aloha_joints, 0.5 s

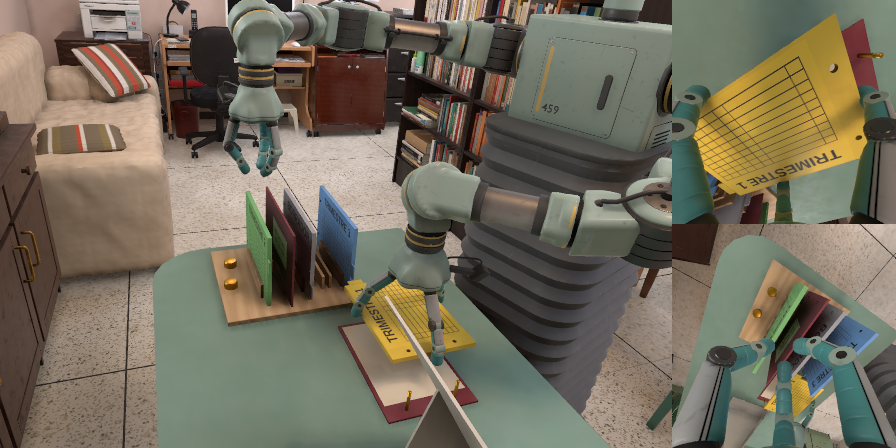R joints 96 35 -95 61 -120 110 9, 624 -304 237, 0 0 -100, -95 32 0, 25, tips 0 -21 147, 18 10 147, -17 10 147. L joints 69 14 -81 79 -145 108 100, 533 36 60, -1 -1 -100, 33 94 -1, 142, tips 0 87 143, 78 -46 141, -78 -46 141. Torso joints 435. Base. Camera 1059 447 567, -57 -68 -46, -78 62 7
[1.201, 0.239, -1.417, 1.372, -2.534, 1.886, 1.738, 1.00, 0.000, 0.087, 0.143, 0.078, -0.046, 0.141, -0.078, -0.046, 0.141, 1.678, 0.607, -1.663, 1.072, -2.103, 1.927, 0.165, 0.17, 0.000, -0.021, 0.147, 0.018, 0.010, 0.147, -0.017, 0.010, 0.147, 0.435, 0.000, 0.000, 0.000]

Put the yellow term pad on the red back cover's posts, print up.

[1.194, 0.264, -1.398, 1.345, -2.517, 1.857, 1.697, 1.00, 0.000, 0.081, 0.145, 0.062, -0.040, 0.147, -0.063, -0.041, 0.147, 1.678, 0.607, -1.663, 1.073, -2.103, 1.926, 0.165, 0.17, 0.000, -0.021, 0.146, 0.018, 0.010, 0.147, -0.017, 0.010, 0.146, 0.435, 0.000, 0.000, 0.000]
